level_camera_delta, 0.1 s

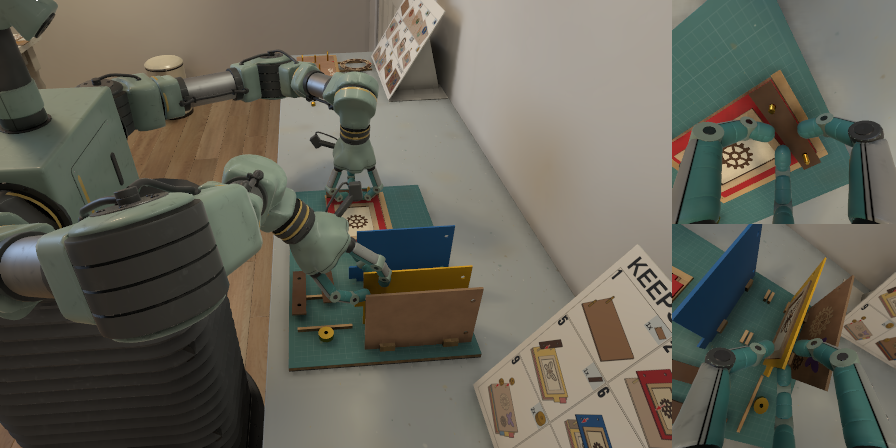R 41 516 517, 67 74 4, 7 -1 -100, 27, tips 0 -21 146, 18 11 147, -19 11 146. L 23 597 863, -3 100 7, -6 -7 100, 26, tips 0 25 133, 16 -11 132, -15 -10 132. Base. Camera 626, -1 62 79, 100 2 0

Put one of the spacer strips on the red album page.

R500500500500500500501t500500500i500500500m500500500 L500507500500500500485t500495498i500503499m500504499 B500500500
